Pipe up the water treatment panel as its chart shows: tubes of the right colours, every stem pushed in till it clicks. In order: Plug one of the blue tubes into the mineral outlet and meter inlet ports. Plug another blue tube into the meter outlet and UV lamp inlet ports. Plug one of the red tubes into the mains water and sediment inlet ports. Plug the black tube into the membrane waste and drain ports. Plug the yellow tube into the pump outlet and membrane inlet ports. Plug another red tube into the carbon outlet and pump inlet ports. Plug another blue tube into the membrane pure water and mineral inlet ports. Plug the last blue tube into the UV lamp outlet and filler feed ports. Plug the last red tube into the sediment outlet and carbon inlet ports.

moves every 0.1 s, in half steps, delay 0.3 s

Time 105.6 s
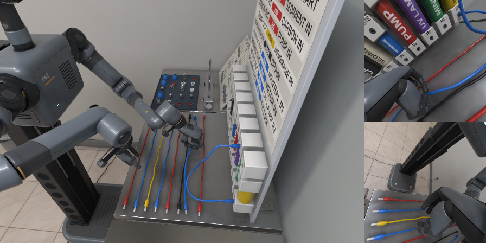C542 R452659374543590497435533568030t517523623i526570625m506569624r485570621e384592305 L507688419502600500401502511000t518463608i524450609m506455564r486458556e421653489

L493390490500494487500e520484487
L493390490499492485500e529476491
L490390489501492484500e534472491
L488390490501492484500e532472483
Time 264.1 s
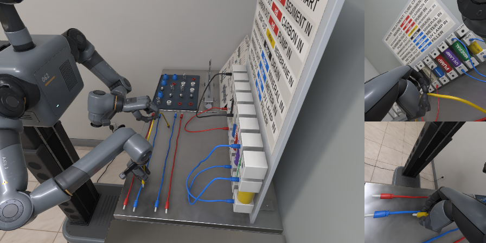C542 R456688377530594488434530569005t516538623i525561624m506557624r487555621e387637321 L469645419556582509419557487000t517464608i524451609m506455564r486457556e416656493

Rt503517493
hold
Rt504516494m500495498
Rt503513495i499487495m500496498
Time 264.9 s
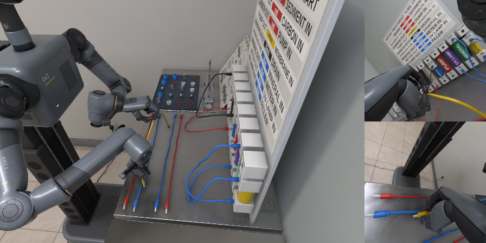C542 R456688377530594488434530569003t516540622i525562624m506556624r487554621e387637321 L469645419556582509419557487000t517464608i524451609m506455564r486457556e416656493

Rt500498500i500502500m500503500r500504500
Rt500495500i500504500m500506500r499506500
Rt501493500i500504500m500506500r499509500
Rt501494501i500501500
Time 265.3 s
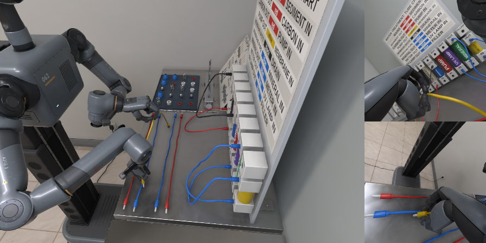C542 R456688377530594488434530569007t516537622i525564625m506558624r487555621e387637321 L469645419556582509419557487000t517464608i524451609m506455564r486457556e416656493

Rt501496501i500498500m500502501
Rm500501501
Rt500499500
R499498498t500499500
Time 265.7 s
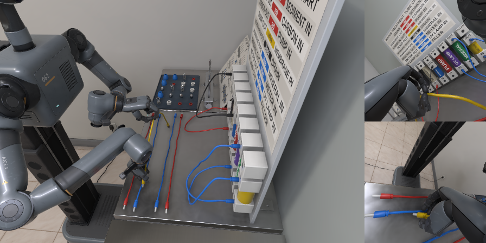C542 R456688377530594488434530569018t516531623i525568625m506564624r486564621e387637321 L469645419556582509419557487000t517464608i524451609m506455564r486457556e416656493

R497498499499500498500
R497496499
hold
hold
hold
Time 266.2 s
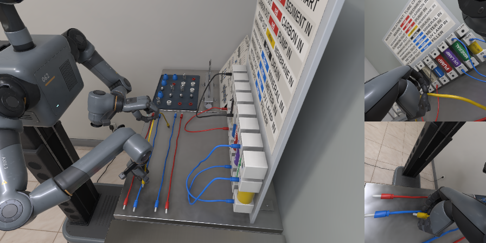C542 R456688377531594487434531569020t517529623i525565625m506565625r486566621e387637321 L469645419556582509419557487000t517464608i524451609m506455564r486457556e416656493

Rt500503500i500496500m500495500r500495500
Rt500504500i500495500
Ri500495500m500495500r500495500
Rt500503500i500495500m500496500r500495500
Rt500503500
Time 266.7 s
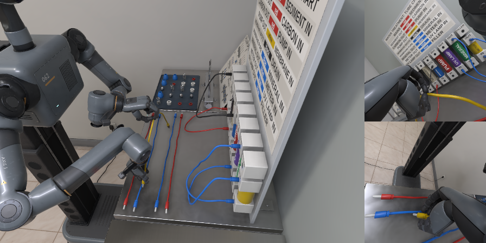C542 R456688377531594487434531569017t517530623i525563625m506563625r486563621e387637321 L469645419556582509419557487000t517464608i524451609m506455564r486457556e416656493

Rt500503501
Rt501507498i500495498m500497498r500496500
Rt502518493i499490496m500494497r500495500
Rt503522491i499488495m500493497
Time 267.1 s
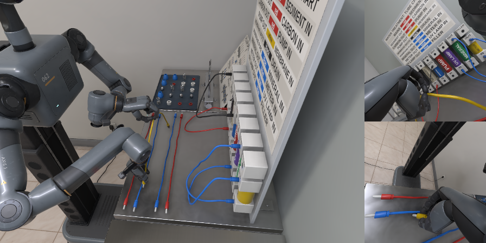C542 R456688377531594487434531569009t517533624i525558625m506558625r486558621e387637321 L469645419556582509419557487000t517464608i524451609m506455564r486457556e416656493

Rt503518493i499489496
Ri499488496m500492497r500498500
hold
Rt503515495i499489496m500493497
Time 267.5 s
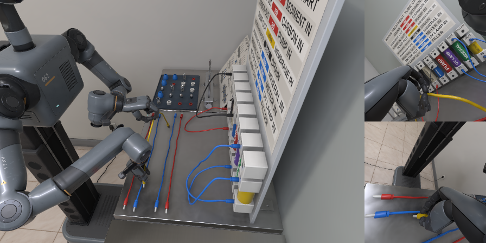C542 R456688377531594487434531569005t516536623i524557624m506558625r487553621e387637321 L469645419556582509419557487000t517464608i524451609m506455564r486457556e416656493

Rt502514495i499491496
Rt502512496i499492497m500494498
R500498500t503516494i499490496m500493497
R500494500t503517494i499489496
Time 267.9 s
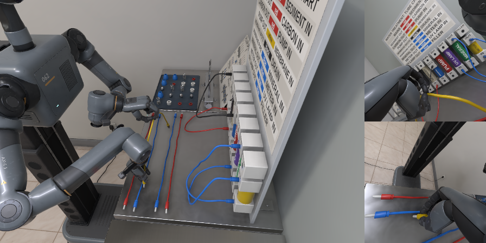C542 R456688377531594487434531569005t516536623i524557625m506557625r487551621e387637321 L469645419556582509419557487000t517464608i524451609m506455564r486457556e416656493

R500482500t503518494i499488496m500492497
R500458500r500499500
R499432503502502499500
R505412509504504498500e514488497
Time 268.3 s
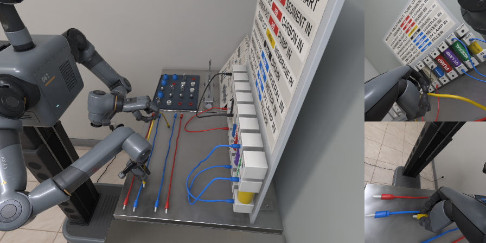C542 R456687377531594487434531569005t516536623i524557624m506557625r487551621e387637321 L469645419556582509419557487000t517464608i524451609m506455564r486457556e416656493

R507398514506506499500e525486500
R511388521509510500500
R513382525511512499500e539456489
R514380527512510498500e541448488 Le491504496
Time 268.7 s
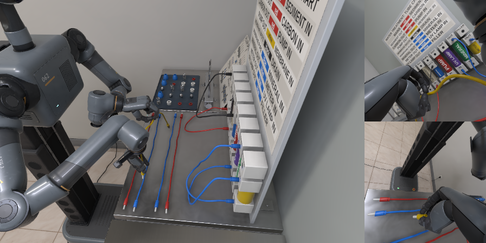C542 R456671378532594489436530571005t516536623i524556625m506557625r487550621e389634319 L469644418556582509419557487000t517464608i524451609m506455564r486457556e416656493

R513380525512510498500 Le484508495
R511382526512512498500e545458504 L500500504e483510498
R512382528512512498500e543438496 L501500511e481510503
R514382527512512498500e543438500 L500498518e480510510
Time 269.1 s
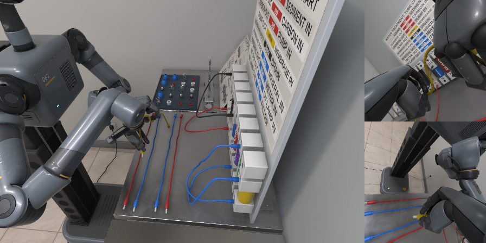C542 R459645384533594494442525578004t516536623i524556625m506557625r487550621e397626318 L469644419556582509419557487000t517464608i524451609m506455564r486457556e415657493

R515386524510512497500 L500498522e480508513
R512396523510510497500 L500498522e480508513
R507414519510508497500t503520493i499487495m500491496r500499500 L502500517e482506509
R506446511r500494498 L501506511502498499500
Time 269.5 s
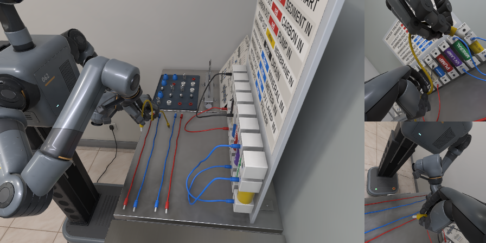C542 R462618390534594499450519585005t516536623i524556625m506557625r487550621e406614318 L469644421556582509419557487000t517464608i524451609m506455564r486457556e411659494

R504472503
R504484498505502497500
hold
hold
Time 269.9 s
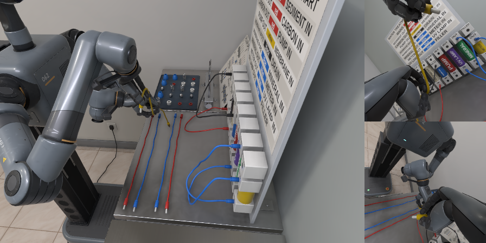C542 R463604394535594501454516587004t515536623i524556625m506558626r487556624e413607321 L469642424557582508420558486000t517463607i524450608m506455564r486457556e408660495

hold
hold
L503516505i499513493
Lt501493501i499506502m500502505r500500501
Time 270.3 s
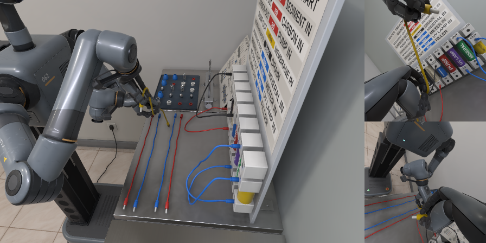C542 R463604393534594501454516588004t515536623i524556625m506558626r487556624e414606321 L469642424557582508420558486000t517463607i524449608m506455564r486457556e408660495

Lt500507512i501484516m500501525r501505515
Lt499530517i503458518m500480551r501496545
Lt499545511i505450509m500446552r497454562
Lt500538503i503467499m500444532r495436546
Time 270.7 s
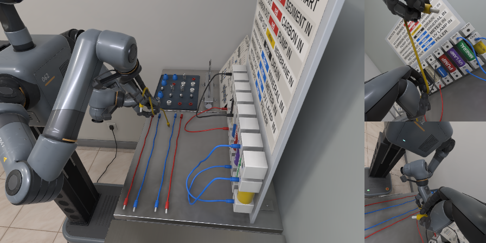C542 R463604394534594501454516588004t515536623i524556625m506558626r487556624e414606321 L469642424557582508420558486000t518463610i524449611m506457567r487458558e408660495

Lt501522498i502485496m500463509
Lt500509498m500483500r498478500
Lt500504499m500491499r499488498
Lm500494499
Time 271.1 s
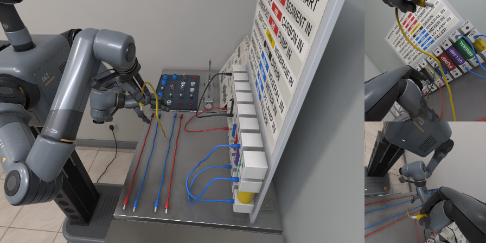C542 R464603393536593502455515588004t515536623i524556625m506558626r487547620e414606321 L470644425557582510419558486088t517507624i529399625m506406625r484411623e408660496

hold
hold
L500500504499502503500t500495501i500505501m500506500r500505500
L503500510501504506500t500490502i499510501m500512500r501511500
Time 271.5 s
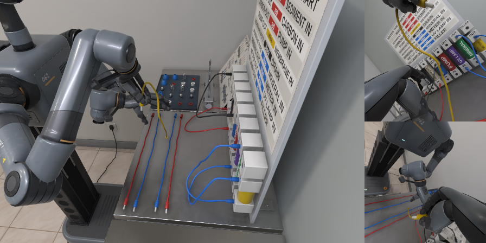C542 R464603393536593503455515588004t515536623i524556625m506558626r487547620e413607321 L470644425557582510419558486096t517513622i529394624m506393625r482394622e408660496

L509504529503508519500t500489501i499511500m500512500r501511500
L518508552503514532500t500487500i499512500m500512500r501510499
L524512573505520545500t500489500i499512500m500512500r501511500
L529514586507526553500t500488500i499513500m500512500r501511500
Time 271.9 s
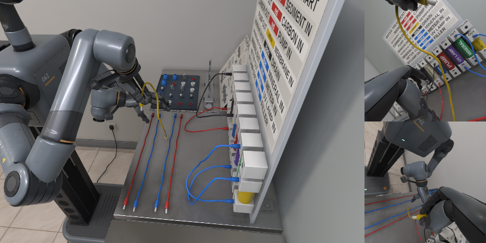C542 R464603393536593503455515588004t515536623i524556625m506558626r487547620e413607321 L470645426554584509417554489086t517505624i528403625m506402624r483402622e407660497

R500500500 L528514585509530552500t500486500i499512500m500512500r501512500
L524514576511534544500t500488500i499512500m500512500r501512500
L515514555513544529500t500490500i499507500m500511500r501512500
R498498496 L507516535515552515500t500492500i500505500m500505500r500505500
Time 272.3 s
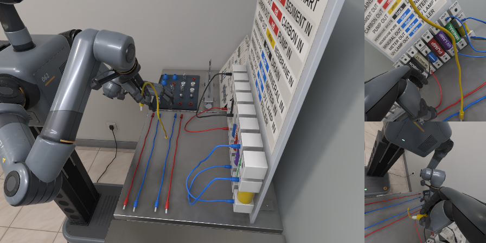C542 R464603393536593503455515588004t515536623i524556625m506558626r487547620e413607321 L475648443523597506403522506056t517490624i527419625m506417624r484415621e405660504

L500516522513558504500t500498500i500503500m500504500r500505500
R499498498 L496516518512562498500t500497500
R499498498 L498516517512564496500t500496499i500503499
R499498498502500499500 L499518516512562496500t500499500i500501500
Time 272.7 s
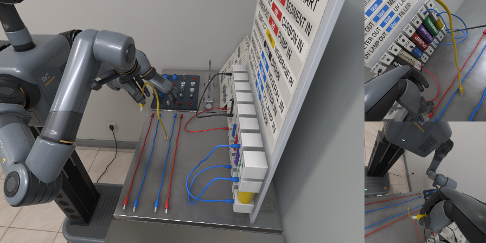C542 R464603393536593503455515588004t515536623i524556625m506558626r487547620e413607321 L477652454507599513409501541033t517478624i526428625m506428625r485427621e405657512

R501498497 L498518514512562496500
L497518515512564496500t500501500
R500498496 L497516515512564496500
L495516512512562498500
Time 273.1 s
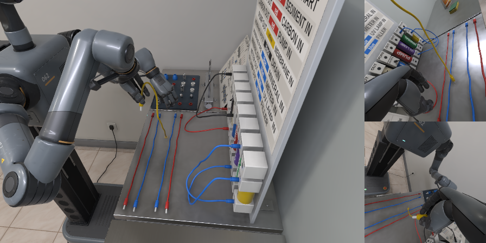C542 R463602392536593503455514588004t515536623i524556625m506558626r487547620e413607320 L477656458517597517439497579028t517476623i526431624m506430625r485430621e402653523

R499498498 L487518500512562498500
R501498497502500499500 L477520487512564496500
L470520473512564496500
L465520464514562497500
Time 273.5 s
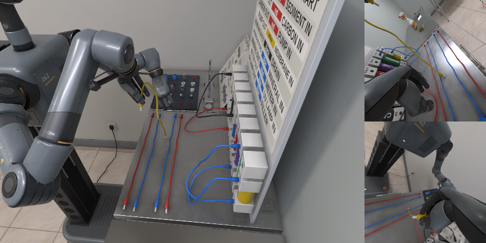C542 R463602392536593503455514588004t515536623i524556625m506558626r487547620e412607320 L476659460528595515483489598029t517476623i526431625m506431624r485430621e402647530

R499498498 L462520461514562497500
L463520463512564498500
R499500498 L463520463512564498500
L464520465512560498500
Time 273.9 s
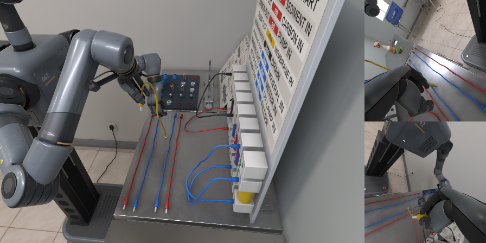C542 R464602392537593504455514588004t515536623i524556625m506558626r487547620e412607320 L470664453537592509530479593029t517476623i526431625m506431624r485430621e406643532

L470518468510552497500e527500479
L475514474506542499500
L485508485504526500500
L495502494
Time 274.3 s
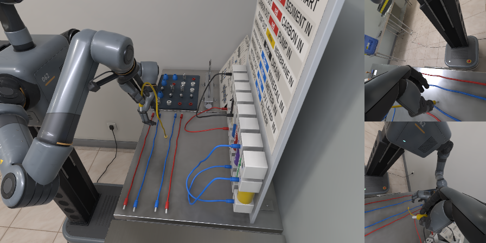C542 R464602391537593504455514588004t515536623i524556625m506558626r487547620e412607320 L462668445542591500568469567029t517476623i526431625m506431624r485430621e414641530

L497500499500502500500
hold
L500500500
hold
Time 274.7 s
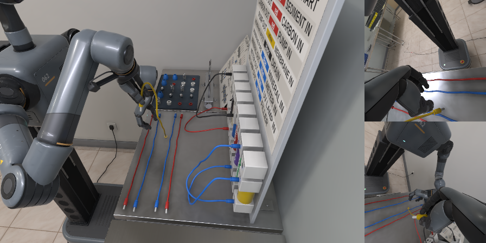C542 R464602391537593504455514588004t515536623i524556625m506558626r487547620e412607320 L459670441542591495577467554029t517476623i526431625m506431624r485430621e417641527

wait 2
L504502498501500502500
L511508494504500503500
L528524485510496506500
L544536477514494509500
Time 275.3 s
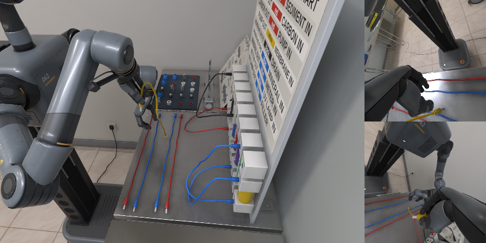C542 R464602391537593504455514588004t515536623i524556625m506558626r487547620e412607320 L459670441542591495578467554029t517476623i526431625m506431624r485430621e417641527

L553542472515494512500
L551544473514494510500
L538540482510496506500
R498498501 L524536494505498502500
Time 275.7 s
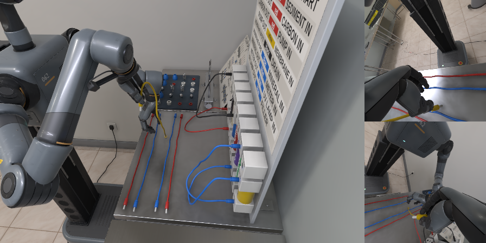C542 R463602391537593504455514588004t515536623i524556625m506558626r487547620e412607320 L465675439538593502578467553029t517476623i526431625m506431624r485430621e423641521

L514530502
L509526504500500500500
L506518503
L503510501
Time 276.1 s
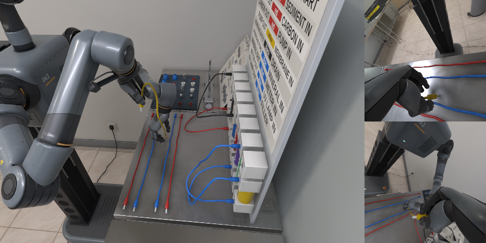C542 R464602391537593504455514588004t515536623i524556625m506558626r487547620e412607320 L474684435531594511578468553029t517476623i526431625m506431624r485430621e430640511

hold
hold
hold
hold
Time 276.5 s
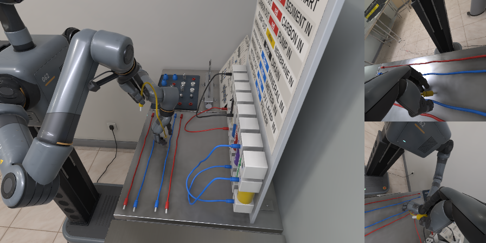C542 R464602391537593504455514588004t515536623i524556625m506558626r487547620e412607320 L475688435531594511578468553029t517476623i526431625m506431624r485430621e430641511

Lt500498500i500503500m500503500r500503500
Lt500492500i499508500m500508500r501509500
Lt500489500i499512500m500512500r501512500
L500500500t500490500i499506500m500505500r501506500
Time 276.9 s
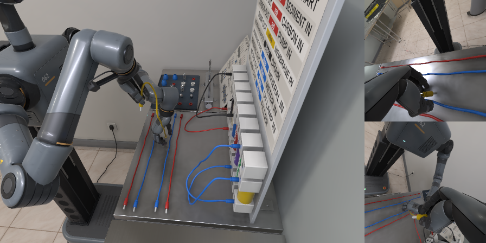C542 R463602391537593504455514588004t515536623i524556625m506558626r487547620e412607320 L475688435531594511578468553029t517476623i526431625m506431624r485430621e429641511

Lt500497500i500505500m500505500r500504499
Lt500497499i500504499m500502500r500504500
Lt502486495i499511496m500505498r501506500
Lt503475489i499516493m500507496
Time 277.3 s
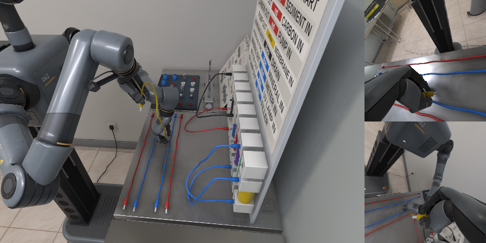C542 R464602391537593504455514588004t515536623i524556625m506557626r487547620e412607320 L475688435531594511578468553010t517467624i525440625m506441625r486441621e429641511

Lt503478491m500505497
Li499516494m500505498r500502500
Li499517493
Lt504484494i499515494
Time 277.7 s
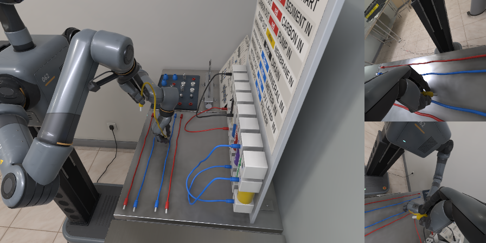C542 R464602391537593504455514588004t515536623i524556625m506557626r487547620e412607320 L475689435531594511578468553004t516464622i525441625m506444624r487446621e429641511

Lt504490497i499512496m500503499
Lt504491497
Li499511496m500502499
Lt503492497
